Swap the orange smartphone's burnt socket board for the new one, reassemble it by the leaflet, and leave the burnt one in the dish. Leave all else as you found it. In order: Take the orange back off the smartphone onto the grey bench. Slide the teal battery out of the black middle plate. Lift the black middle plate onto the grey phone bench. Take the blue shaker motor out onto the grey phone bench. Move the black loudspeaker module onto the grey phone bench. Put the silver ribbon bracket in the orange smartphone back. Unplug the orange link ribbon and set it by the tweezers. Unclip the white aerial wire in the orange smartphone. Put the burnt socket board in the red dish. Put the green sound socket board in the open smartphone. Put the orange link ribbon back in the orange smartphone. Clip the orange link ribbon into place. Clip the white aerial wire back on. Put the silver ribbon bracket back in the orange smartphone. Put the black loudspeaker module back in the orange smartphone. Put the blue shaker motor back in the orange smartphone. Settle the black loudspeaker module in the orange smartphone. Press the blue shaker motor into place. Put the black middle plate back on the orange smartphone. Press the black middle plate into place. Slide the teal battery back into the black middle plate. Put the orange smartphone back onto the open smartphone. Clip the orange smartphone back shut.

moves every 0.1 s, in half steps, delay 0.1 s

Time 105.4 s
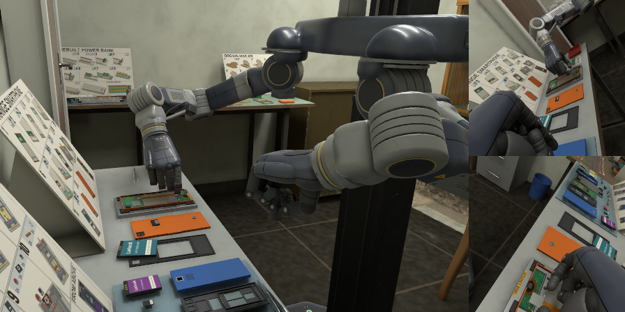C516 R467586462512599506535501406010t518529606i517565608m507543574r490540566l479539559e474549553 L515558378478594525562534429000t521456580i518453624m506456575r490460566l478461560e606549366

hold
R503508501502498499500
R504514502
R504514502
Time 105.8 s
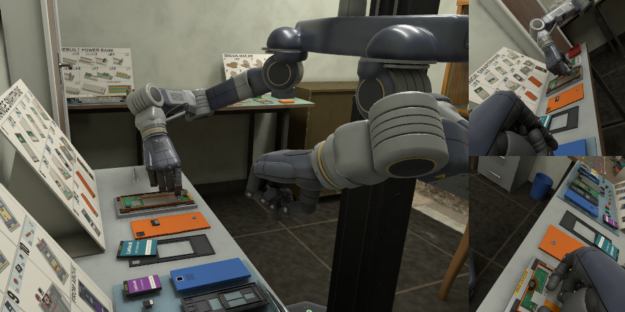C516 R468587462513599507536502407010t518529606i517565608m507543574r490540566l479539559e474550553 L515558378478594525562534429000t521456580i518453624m506456575r490460566l478461560e606549366

R502510503
hold
R499504503501500502500
hold
hold
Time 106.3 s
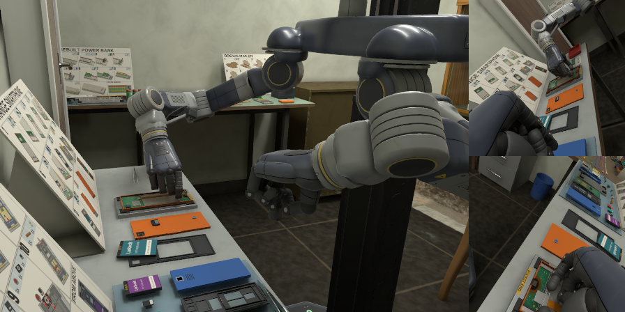C516 R468589462513599507536502407010t518529606i518564607m507543574r490540566l479539559e474551553 L515558378478594525562534429000t521456580i518453624m506456575r490460566l478461560e606549366

Rt500505500i501496501
hold
Rt500502500i500496501
Rt500501499i500499499
